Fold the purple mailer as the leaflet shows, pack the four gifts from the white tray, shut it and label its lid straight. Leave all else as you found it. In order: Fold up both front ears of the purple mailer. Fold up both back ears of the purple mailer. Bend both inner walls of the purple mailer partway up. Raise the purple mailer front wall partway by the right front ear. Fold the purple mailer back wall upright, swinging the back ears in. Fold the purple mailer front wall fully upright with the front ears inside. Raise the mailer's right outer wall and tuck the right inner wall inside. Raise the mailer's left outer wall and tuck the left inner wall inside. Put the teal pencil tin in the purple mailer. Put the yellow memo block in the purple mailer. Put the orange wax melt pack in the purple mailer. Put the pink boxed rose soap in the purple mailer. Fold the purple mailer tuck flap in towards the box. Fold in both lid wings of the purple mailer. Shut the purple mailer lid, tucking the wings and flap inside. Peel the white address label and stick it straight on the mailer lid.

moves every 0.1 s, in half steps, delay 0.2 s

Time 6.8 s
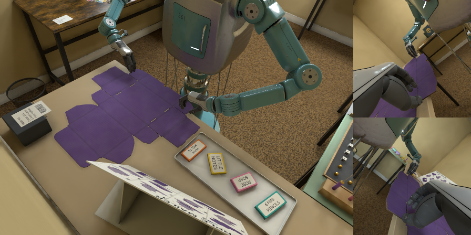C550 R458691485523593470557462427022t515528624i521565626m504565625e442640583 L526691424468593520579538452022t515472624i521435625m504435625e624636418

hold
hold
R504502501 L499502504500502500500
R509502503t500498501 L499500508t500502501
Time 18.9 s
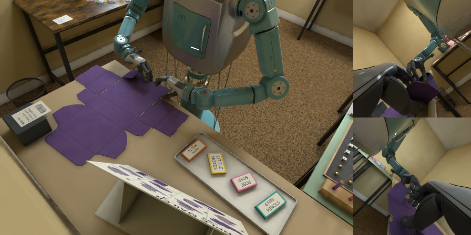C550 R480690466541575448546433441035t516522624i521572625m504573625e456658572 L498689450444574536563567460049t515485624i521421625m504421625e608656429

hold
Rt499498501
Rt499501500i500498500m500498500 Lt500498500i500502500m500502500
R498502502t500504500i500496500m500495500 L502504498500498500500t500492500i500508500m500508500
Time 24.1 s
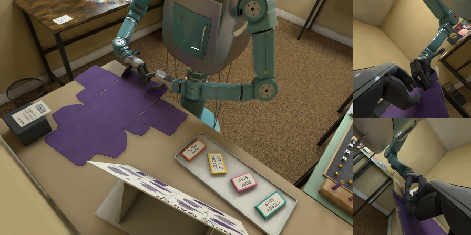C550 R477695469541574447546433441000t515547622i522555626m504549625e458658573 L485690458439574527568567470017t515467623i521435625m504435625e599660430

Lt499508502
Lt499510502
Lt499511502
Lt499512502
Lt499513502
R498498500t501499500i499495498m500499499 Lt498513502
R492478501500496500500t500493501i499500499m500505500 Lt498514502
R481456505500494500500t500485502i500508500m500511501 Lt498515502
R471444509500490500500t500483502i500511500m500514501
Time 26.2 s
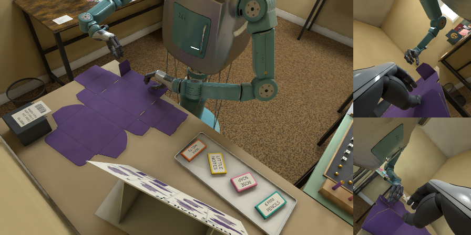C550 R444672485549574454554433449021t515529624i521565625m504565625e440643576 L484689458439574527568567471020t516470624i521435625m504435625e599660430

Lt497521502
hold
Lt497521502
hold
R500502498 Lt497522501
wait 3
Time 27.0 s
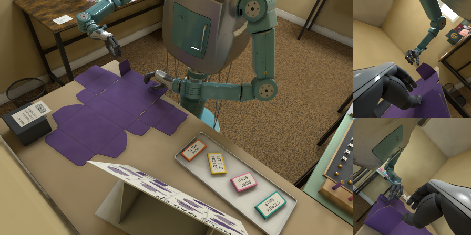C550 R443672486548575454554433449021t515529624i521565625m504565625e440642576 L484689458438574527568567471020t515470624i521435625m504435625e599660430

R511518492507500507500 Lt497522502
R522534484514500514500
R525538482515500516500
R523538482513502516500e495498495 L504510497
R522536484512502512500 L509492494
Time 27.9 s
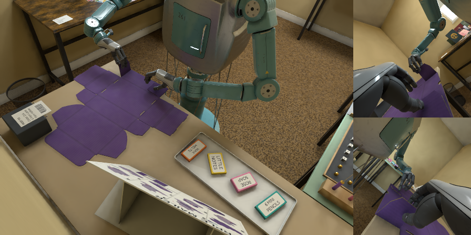C550 R449684481537586465562449441021t515529624i521565625m504565625e439643574 L486687457439575527569566470036t513486626i521435625m504435625e601658427

R517500493500502500500 L530432459493502483500t502483499
R529500491500506500500 L524446439491502483500t502483499
R537500492500508500500 L516464426493504485500t502489499
R541500493500508500500 L507480430496506488500t501494499
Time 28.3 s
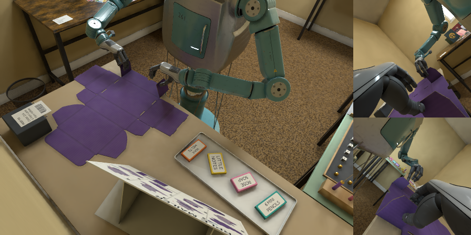C550 R451685480536587465563450440021t515529624i521565625m504565625e440644574 L492673450446581524574559467033t513483625i521435625m504435625e605651420

R541502493500510500500 L502490439497506492500
R541500493500510500500 L501494447497506494500
R543500493500510500500 L501496447497504494500
R539500493500508500500 L499496445497504494500
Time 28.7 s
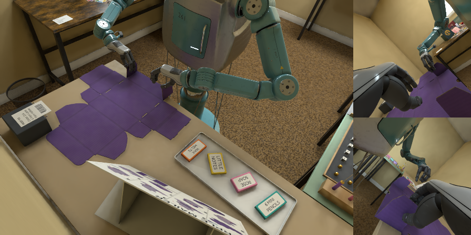C550 R459685478533587463559450436022t515529624i521565625m504565625e442644577 L494668436454586522577551463022t515472624i521435625m504435625e605643411

R534500494500508500500 L499496445497504494500
R524500496500506498500 L499496447497504494500
R512500500 L501494447497504494500
R495492509 L501494447497504494500
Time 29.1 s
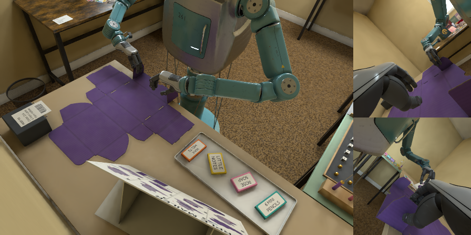C550 R467685477531587462555451432022t515529624i521565625m504565625e444645579 L494667424458588522578547459022t515472624i521435625m504435625e603640408

R480480515500500502500 L499496447497506494500
R476460514 L499498447497504494500
R472442505503500504500e467458508 L497500448497504494500
R458440491505500503500 L498504450497504494500
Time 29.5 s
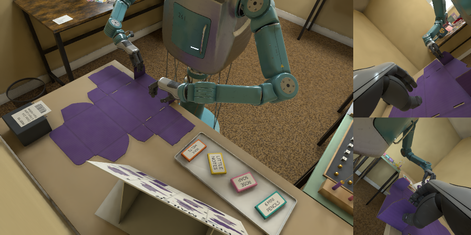C550 R467683478531587461554451432022t515529624i521565625m504565625e444643581 L495666413463590522578543455022t515472624i521435625m504435625e599638405

R441450477507500505500 L496508452497504494500
R427470462507500505500 L493516457497502496500
R419486451507500505500 L490524463497502496500
R414494447507500503500 L489530469
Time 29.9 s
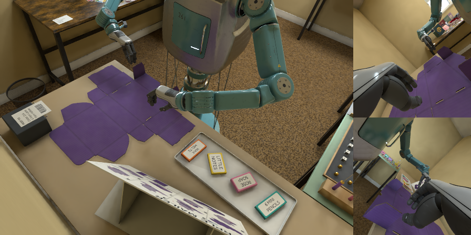C550 R458671477528589464555454430022t515529624i521565625m504565625e437636580 L494667402467592521578539452022t515472624i521435625m504435625e594637403

R412498448505500505500 L489530473
R414504447505502505500 L488532478
R418512447505502505500 L488534480
R429530449505500503500 L487536484
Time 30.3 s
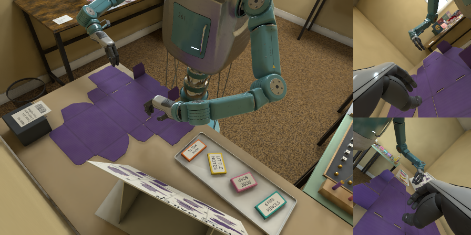C550 R440669466526591468556459428022t515529624i521565625m504565625e432639565 L492672396468593521579538451022t515472624i521435625m504435625e588638402

R440548455 L487536484
R451560460 L487534484
R460562466500502502500 L489530484
R476542480 L494520491
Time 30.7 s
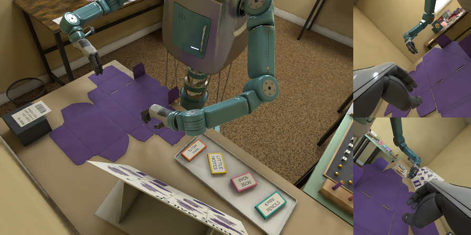C550 R425675456524593471557462427022t515529624i521565625m504565625e430641548 L490680392468593521579538451022t515472624i521435625m504435625e582640403

L498508498
hold
L500500500
hold
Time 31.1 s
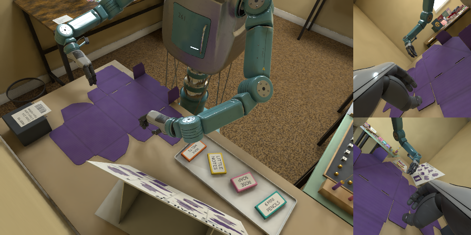C550 R420684451523593471557462427022t515529624i521565625m504565625e431642539 L488684390468593521579538451022t515472624i521435625m504435625e579641404

hold
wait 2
R500498502
hold
R500500500
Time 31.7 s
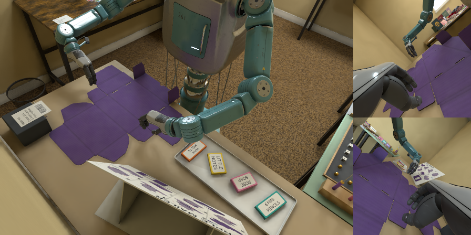C550 R420684451523593471557463427022t515529624i521565625m504565625e431642539 L488684390468593520579538451022t515472624i521435625m504435625e579641404

hold
hold
R498518498 L497520496
R493538495 L495538493
R495542493 L493542495
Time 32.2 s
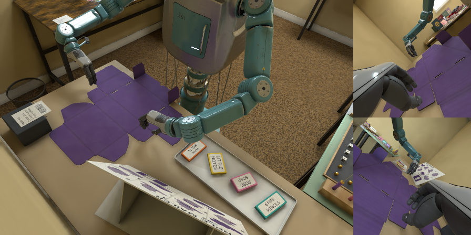C550 R420684451523593471557463427022t515529624i521565625m504565625e431642540 L488684389468593520579538451022t515472624i521435625m504435625e579641404

R497534492 L493534497
R501524496 L492524501
R505514495 L492514503
R507508493 L491506506
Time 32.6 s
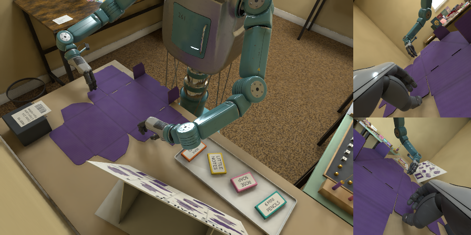C550 R419692450523593471557463427022t515529624i521565625m504565625e432644535 L487692389468593521579538451022t515472624i521435625m504435625e574643406

R509504492 L491504508
R511504490 L491504510
R511504490t501499500 L491506510t500501501
L493506507
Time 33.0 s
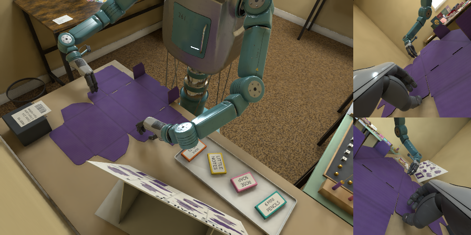C550 R420693449523593471557463427021t515529624i521565625m504565625e433644534 L485693390468593520579538451021t515471624i521435625m504435625e572644406

L495506507500502500500
R504502497 L497504505
R504498497 L497502505t501498500
R504492497t502503500 L497494505
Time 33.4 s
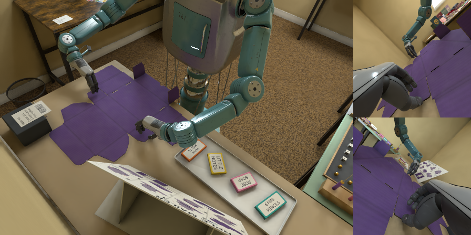C550 R421693448522593471557463427024t514526624i521565625m504565625e434645534 L484692390469593520579537450024t514474625i521435625m504435625e572644406

R505482495 L499486504t501497499
R505474495498500498500t502505500 L498476502503500504500t501496499
R507468493493500495500t502506500e493494509 L498468502505500507500
R512464490490500491500t502507499 L495462507508500509500t502494499
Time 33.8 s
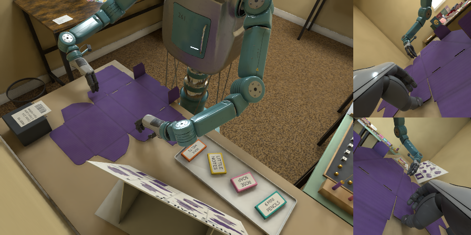C550 R422690448523593471557463427026t515524625i521565625m504565625e433645535 L484691391469593520578537450025t514475625i521435625m504435625e573643406

R518460485488500492500t502508499 L489460510508500511500t502493499e509496494
R523462482488500490500t502510498 L484462515508500513500
R521468482488500490500t502512498 L485468517508500513500t502490498
R500486500490500491500t502513497 L504484497508500511500
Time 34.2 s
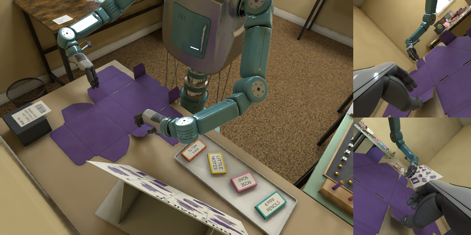C550 R424682446526590465555456429028t515522626i521565625m504565625e432644536 L483683392463590524576544452026t515476625i521435625m504435625e575643405

R477504522493500493500t502513497 L526500475506500509500t502489498
R465514532493500493500t501505499 L537514467505500507500t501497499
R468516530t499496501 L532516472t499503501
R483514517t499494501 L518512485t499505501
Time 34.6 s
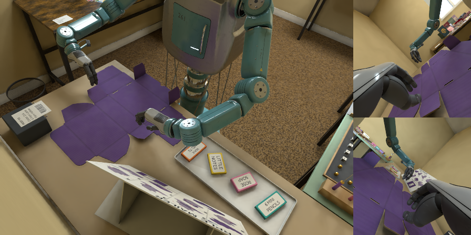C550 R422680447531586460553449432016t517535623i521565625m504565625e432644537 L485680389457586527573551454017t516466623i521435625m504435625e577643405

R493506505
R498502500500500500500t499497500 L502502500500500500500
R500500500
Lt500501500
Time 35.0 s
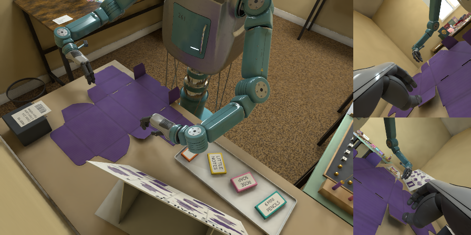C550 R419682450532585459552448433021t516529624i521565625m504565625e432644538 L488682387456585528572553455021t515471624i521435625m504435625e577643405

R500502500 L482498515498500498500
R500510500 L454498540495500493500
R500516500498500498500 L433500560494500487500
R500518502 L426502567492500487500e466500504
R500516500 L428512565492500489500e459500507
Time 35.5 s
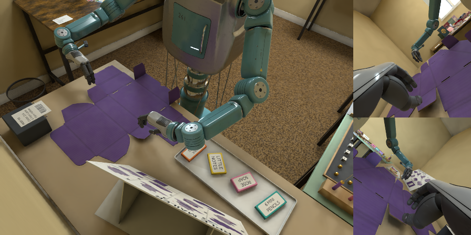C550 R419683450532585459552448433022t515528624i521565625m504565625e432644537 L484682391458586527573550454022t515472624i521435625m504435625e576644406

R500516500 L435526560492500489500
R500516500 L444536552494500491500
R500516500 L456544540497500494500
R504520497 L472540525497500496500
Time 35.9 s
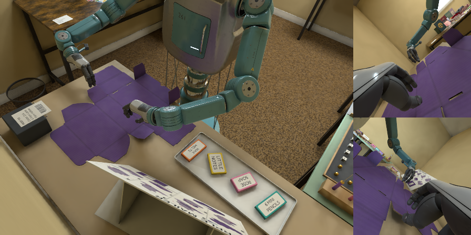C550 R419686450533584458552446433022t515528624i521565625m504565625e433645536 L470685404466591522577541451022t515472624i521435625m504435625e567644408

R507524493 L490530512
R512520488500500498500 L498516502
R516508485
R514496486498500500500
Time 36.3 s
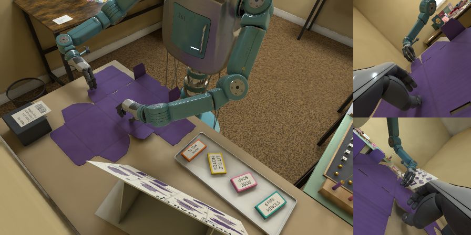C550 R420691450533584458552446433022t515528624i521565625m504565625e435646534 L463692410469593520578537450021t516471624i521435625m504435625e560646411

R512484488498500498500 Lt499503501
R512474488495500497500 Lt499504501
R514464486493500493500
R517462483490500491500t500500501 Lt498504501
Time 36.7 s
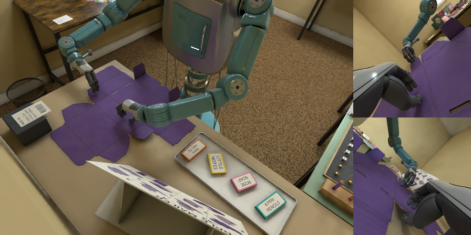C550 R423690447534584457551445434022t515528624i521565625m504565625e436647533 L463692410469593520579537450020t516470623i521435625m504435625e560646411

R523464478488500492500 Lt498505502
R528470475488500492500e506506501
R532478470490500491500t500503500 Lt498505502
R533488468493500493500
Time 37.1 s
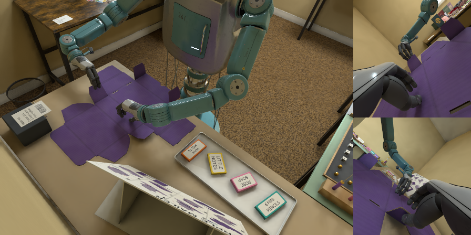C550 R427682443538579451548439438024t515526625i521565625m504565625e437648534 L463692410469593520579537450020t516470624i521435625m504435625e560646411

R537496465t500503499 Lt498506501
R537504465
R535516466t501503499
R533524468
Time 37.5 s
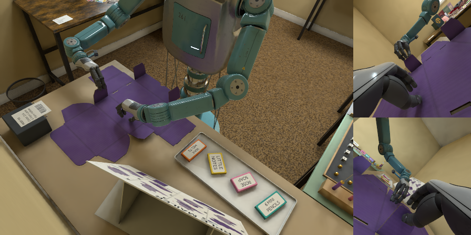C550 R434679437541575447546433441023t515527625i521565625m504565625e439650532 L463692410469593520579537450020t516470625i521435625m504435625e560646411

R528532473 Lt497507501
R523538480
R516538485
R509532490t500500499 L506500497503500504500
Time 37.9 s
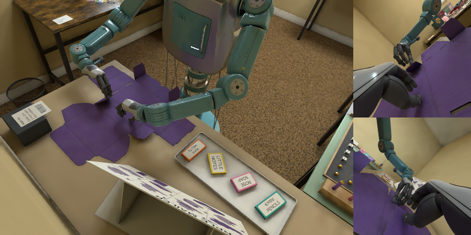C550 R441683430541575447546433441021t515530624i521565625m504565625e443652527 L463692410469593520579537450021t516470625i521435625m504435625e560646411

R505524493t500499500 L512478490506500509500
R503514495 L528462475508500513500
R502506500t499497501 L550460457508500513500t501499499
Rt499495501 L563470443508500511500t502496499
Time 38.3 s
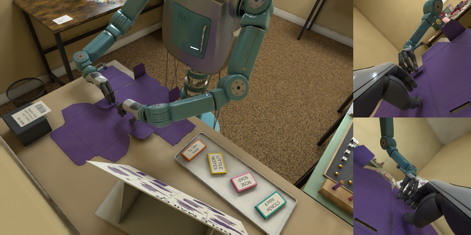C550 R444690428541574447545433441019t516531623i521565625m504565625e445653523 L464691409467592522578540451025t513475625i521435625m504435625e562646411

L568476436506500509500
Rt500493502 L570486436506500509500t501497499e542488483
L572498435506500509500t501498500e534488486
Rt500492502 L558518446505500507500e515496493
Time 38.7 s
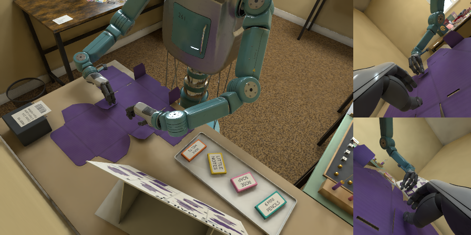C550 R444690428541574447546433441018t515532623i521565625m504565625e446653523 L476683398459588526574548453024t514474625i521435625m504435625e571646408

R500506500t500491502 L533540468505500505500e492504503
L512540488
Rt499490502 L504522497
hold
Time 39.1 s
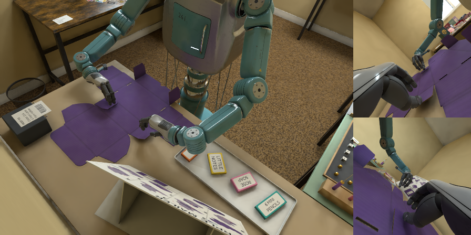C550 R444690428541574447546433441018t515532624i521565625m504565625e445653523 L488686388454584529571554455022t515472624i521435625m504435625e575645407

Rt499489502
Rt499488502
L498502500
R502508500t499487502 L494512503
R502508498 L491520506
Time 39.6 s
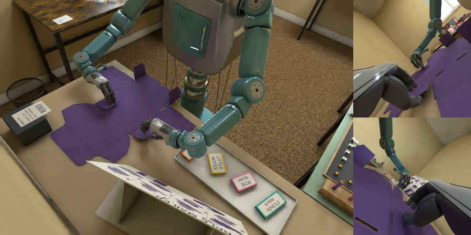C550 R444690428541574447546433441019t516531624i521565625m504565625e445653523 L488689388454584529571554456022t515472625i521435625m504435625e574645407

Rt498487502 L488516510
Rt498487502 L484504513
L484490513500500502500
Rt498487501 L486478511503500504500
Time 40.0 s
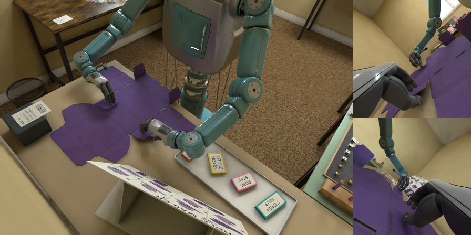C550 R444690427541574447545433441020t516530624i521565625m504565625e445653523 L487692389454584529571554456022t515472625i521435625m504435625e572646408

Rt497487501 L486468511505500507500
L484462515506500509500
Rt497487502 L479462520506500511500
L473466523506500511500
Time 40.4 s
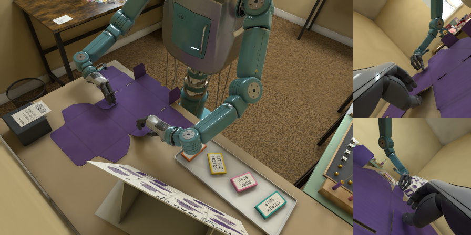C550 R444689427541574447545433441021t516529624i521565625m504565625e445653523 L483688392452582531570557456022t515472625i521435625m504435625e572646409

Rt497487502 L468476526508500511500
L466482528508500509500
Rt497486502 L465490532505500505500t500498499
L463500533
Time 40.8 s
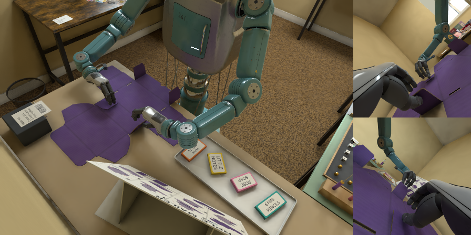C550 R444689427541574447545433441021t516529624i521565625m504565625e445653523 L478680397446577534565564459023t515473625i521435625m504435625e572648410

L461510533500500502500e479506510
Rt496486501 L463520531e478504512
L466530528
L472536525t500498500
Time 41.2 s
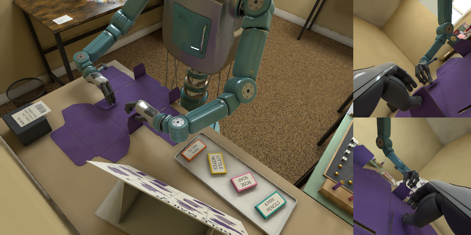C550 R444689427541574447545433441022t516529625i521565625m504565625e445653523 L471680404444575536563567460022t515472624i521435625m504435625e568650413

L481538517
L488534512
L493528505
L494522503t500501500
